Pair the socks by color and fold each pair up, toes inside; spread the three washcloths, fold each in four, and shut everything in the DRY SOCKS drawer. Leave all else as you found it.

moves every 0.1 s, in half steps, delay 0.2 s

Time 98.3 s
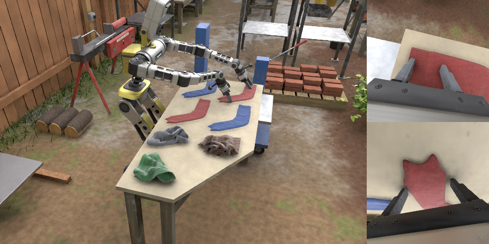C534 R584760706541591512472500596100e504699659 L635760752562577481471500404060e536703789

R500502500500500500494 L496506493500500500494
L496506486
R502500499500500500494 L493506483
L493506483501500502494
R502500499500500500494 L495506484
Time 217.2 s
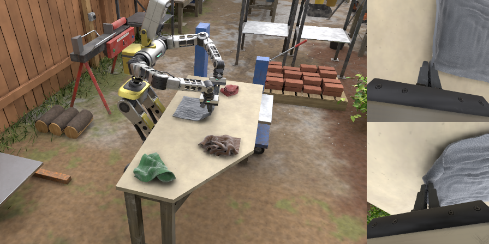C534 R548748643514594532404505529005e473678606 L562749692495594466404505527003e540677775

R532534491501500504500 L531534489501500504500e500526464
R525530491501500504500 L526530492501500504500
R517520493 L518520495
R509510496 L508508497501500502500
L502504499
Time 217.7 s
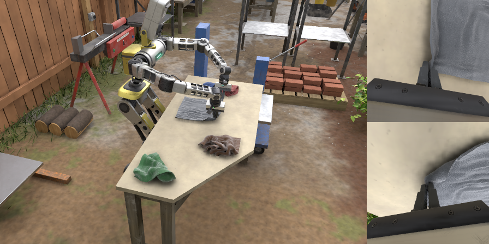C534 R556757641510594533404500529005e482685613 L571759689491594467404500528003e540685766

hold
hold
hold
R500500500501500502500
R500500500501500502535 L500500500500500500537
R500502500
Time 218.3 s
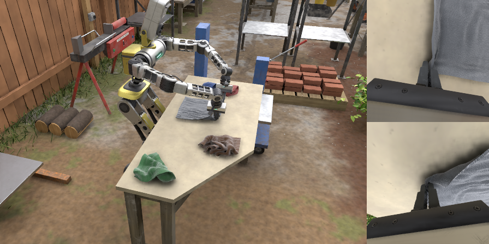C534 R557759641510594532404500529005e483686614 L572760689490594467404500528003e539687765

hold
hold
hold
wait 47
R503492493499500498500 L507492503499500498500
R505482485499500496500e494484494 L513484506499500496500
